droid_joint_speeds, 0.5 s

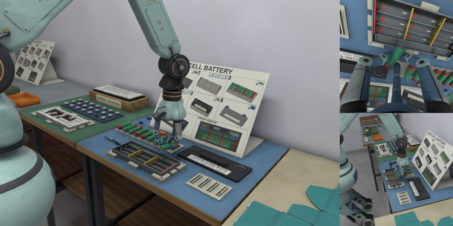R joints 17 34 112 4 30 -95, 407 -131 54, -5 1 -100, 25 97 -1, 17, tips 0 -21 147, 11 9 146, -12 8 145. Torso joints 274. Base. Camera -168 -658 442, 69 63 -34, 68 -73 2

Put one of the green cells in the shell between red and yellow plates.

[0.19, 0.02, -0.01, -0.02, 0.42, 1.60, 0.98, 0.000, 0.000, 0.000, 0.000, 0.000, 0.000, 0.000, 0.000, 0.000, 0.000, 0.000, 0.000, 0.000]
